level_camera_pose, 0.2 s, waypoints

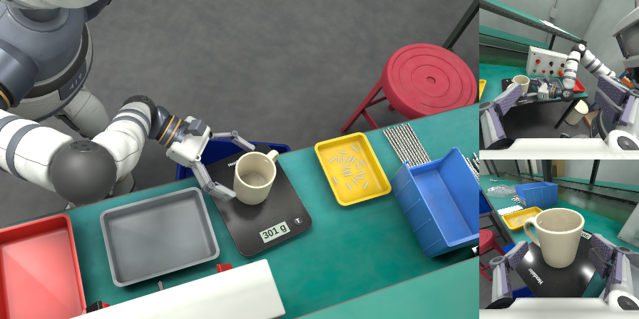R 69 869 414, 87 34 -35, -37 1 -93, 104. L -8 614 664, -17 20 -97, -93 -36 9, 120. Camera 1696, 7 89 45, 100 -8 0
R517717353587534465463501407104 L498653416483520403407464509120

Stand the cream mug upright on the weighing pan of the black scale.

R507712358587534465462500407104 L498654416483520403407464508120
